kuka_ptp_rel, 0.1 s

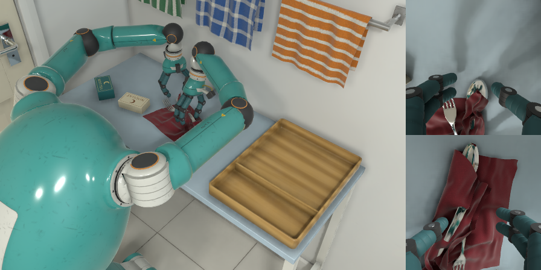R joints 118 32 -69 71 -76 103 68, 503 14 40, -33 0 -94, -94 1 33, 69, tips 0 -45 146, 12 40 147, -12 40 147. L joints 109 56 -64 85 -92 96 28, 593 160 36, 0 -1 -100, 90 -43 1, 49, tips 0 34 145, 12 -31 147, -12 -32 147. Torso joints 307. Base. Camera -294 -730 966, 56 47 -68, 65 -76 1

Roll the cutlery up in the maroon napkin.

R: PTP_REL {A1 0.64, A2 0.58, A3 -0.62, A4 0.60, A5 1.10, A6 -0.24, A7 0.25}
R: GRIP(66.2)
L: PTP_REL {A1 0.26, A2 -0.12, A3 0.09, A4 0.43, A5 0.13, A6 0.25, A7 0.62}
L: GRIP(52.8)
